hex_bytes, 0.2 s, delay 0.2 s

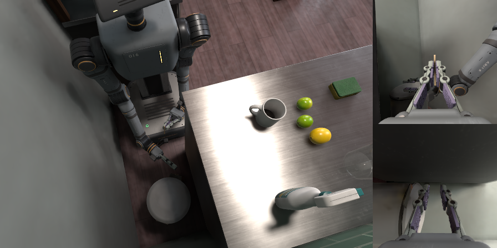R -67 1289 171, 78 0 -63, 0 -100 0, 26. L -105 1204 378, -46 -48 -75, -87 5 50, 3. Camera 1723, 0 95 31, 100 0 0

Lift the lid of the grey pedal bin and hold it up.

8017227FF800800800C0573581B78D800800800FFF
